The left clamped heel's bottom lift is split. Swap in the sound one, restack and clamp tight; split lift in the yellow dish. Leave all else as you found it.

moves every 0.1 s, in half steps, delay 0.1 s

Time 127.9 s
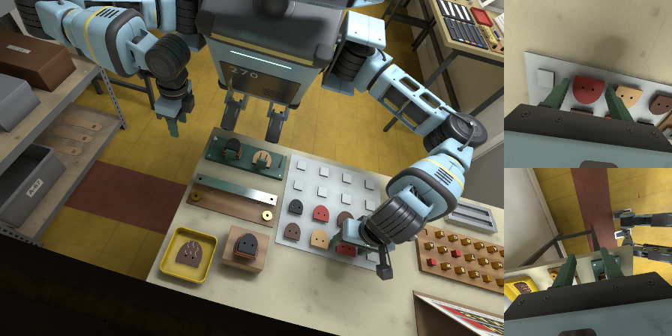C558 R470640365500600500522500598046e398588394 L587662293500600500402500522067e642603348

L500500500500500500481
hold
hold
hold
L500492500
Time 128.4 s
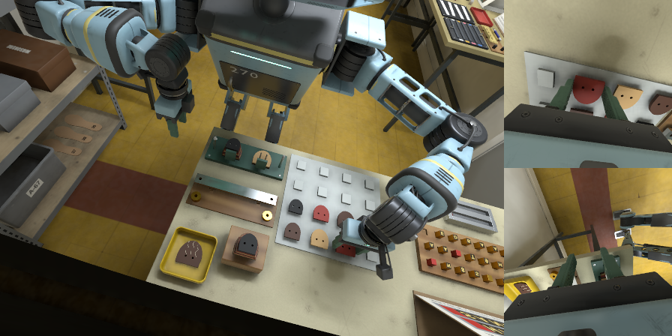C558 R470640365500600500522500598046e398588394 L587662293500600500402500522053e642603348

L500478500500500500492
L492454506
L483428519
L468420536e500470500
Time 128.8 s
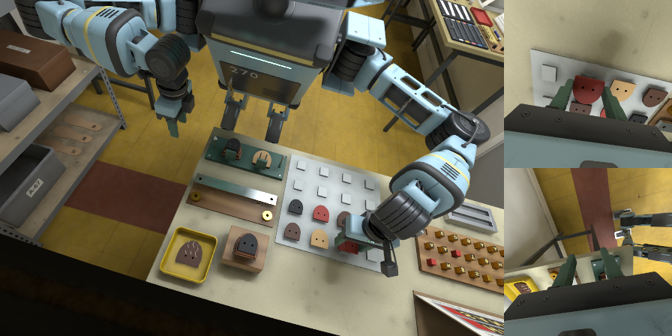C558 R470640365500600500522500598046e398588394 L586654294500600500402500522053e642602348

L451432555e494470496
L440454567e490480493
L434478574e487488491
L432498578e483494487
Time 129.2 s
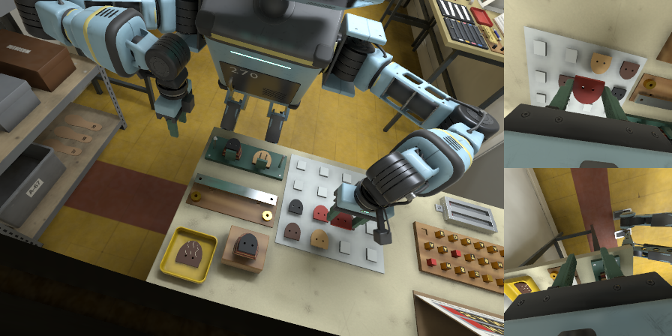C558 R470640365500600500522500598046e398588394 L575641307500600500402500522053e641596348

L430498578e477490483
L430500578
L432500578
L432502578
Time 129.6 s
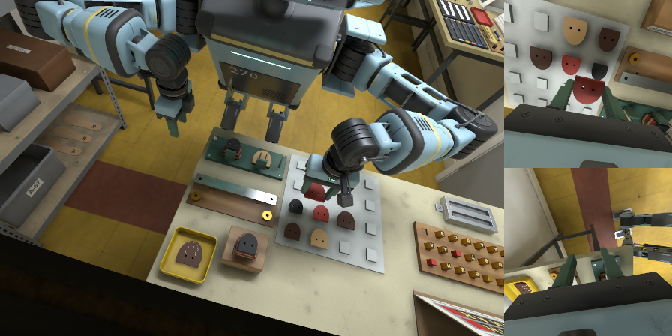C558 R470640365500600500522500598046e398588394 L560641324501600500402501522053e636594344

L432500576500500502500
L430500576
L430500578500500500500e428484468
L432502576e422480470
